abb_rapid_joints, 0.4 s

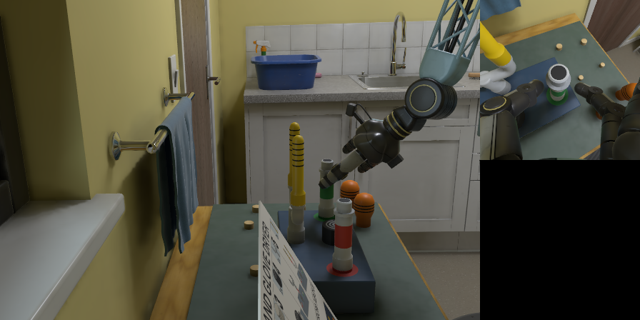R joints -30 31 -18 135 75 -32 74, 630 -36 190, 50 -52 -69, -72 -69 0, 51, tips 0 -39 175, 30 123 158, 0 35 178, -30 122 159. Torso joints 524. Camera 1135 987 577, -25 -92 -29, -96 27 -3
MoveAbsJ [-30.0,31.1,-17.7,135.4,75.1,-32.4,73.7], vmax, fine, tool0;
g_MoveTo 50.9;
Set_thumb [0.0,-39.3,175.5];
Set_index [30.3,123.4,158.2];
Set_middle [0.0,35.0,178.0];
Set_ring [-30.3,122.3,159.1];
Set_torso [523.9];

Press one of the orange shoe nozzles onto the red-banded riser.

MoveAbsJ [-27.4,28.0,-16.2,136.0,95.7,-24.4,58.0], vmax, fine, tool0;
g_MoveTo 82.2;
Set_thumb [0.0,-55.4,175.6];
Set_index [30.3,125.5,155.9];
Set_middle [0.0,51.2,178.0];
Set_ring [-30.3,124.9,156.7];
